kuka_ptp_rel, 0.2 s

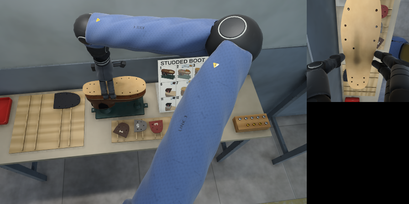R joints 112 36 -118 107 -71 11 -20, 748 -207 1026, 1 -1 -100, -100 3 -1, 80, tips 0 -49 177, 15 55 178, -15 53 178. Torso joints 755. Base. Camera 197 -319 1898, 45 -7 -89, -12 -99 2

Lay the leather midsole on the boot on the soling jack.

PTP_REL {A1 -0.39, A2 -0.14, A3 -0.06, A4 -0.50, A5 0.18, A6 -0.20, A7 -0.31}
GRIP(65.3)
